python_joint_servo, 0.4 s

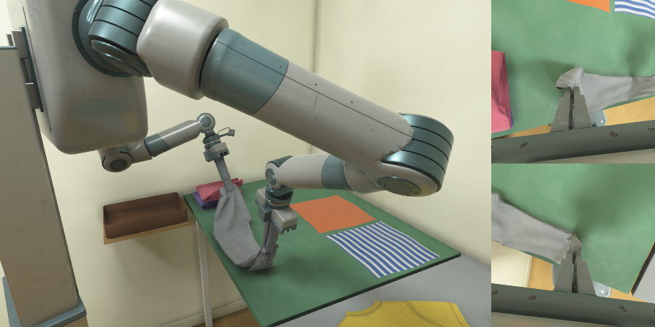R joints 57 46 -104 120 46 -54 95, 411 -141 888, 7 29 -95, -16 -94 -30, 4. L joints 15 26 -17 103 52 -94 17, 530 204 921, 7 -43 -90, -18 -89 41, 4. Torso joints 930. Base. Camera -127 -736 1414, 58 74 -33, 78 -63 -3
right.servo_j([0.987, 0.802, -1.812, 2.097, 0.804, -0.951, 1.656])
right.gripper.move(0.004)
left.servo_j([0.255, 0.459, -0.292, 1.803, 0.914, -1.644, 0.288])
left.gripper.move(0.004)
torso.move(0.930)
base.move(0.000, 0.000, 0.000)

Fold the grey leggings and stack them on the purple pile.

right.servo_j([0.990, 0.801, -1.810, 2.096, 0.809, -0.949, 1.651])
right.gripper.move(0.000)
left.servo_j([0.252, 0.458, -0.285, 1.810, 0.921, -1.644, 0.295])
left.gripper.move(0.000)
